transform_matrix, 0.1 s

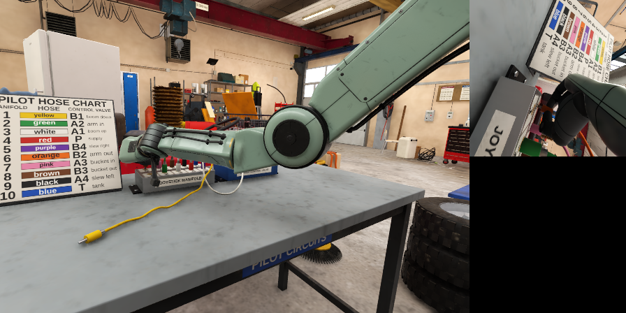R 905 108 932, 63 -68 -38, 75 66 6, 0, tips 23 43 128, 24 71 131, 8 54 75, -13 52 67. Camera 133 435 1100, 71 -68 -18, -69 -73 4
matrix: -0.208 0.751 0.627 0.905 0.322 0.658 -0.681 0.108 -0.924 0.060 -0.379 0.932; gripper: 0.000; thumb: 0.023 0.043 0.128; index: 0.024 0.071 0.131; middle: 0.008 0.054 0.075; ring: -0.013 0.052 0.067

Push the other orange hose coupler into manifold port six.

matrix: -0.210 0.751 0.626 0.905 0.322 0.658 -0.681 0.108 -0.923 0.058 -0.380 0.929; thumb: 0.026 0.062 0.118; index: 0.028 0.053 0.120; middle: 0.008 0.055 0.075
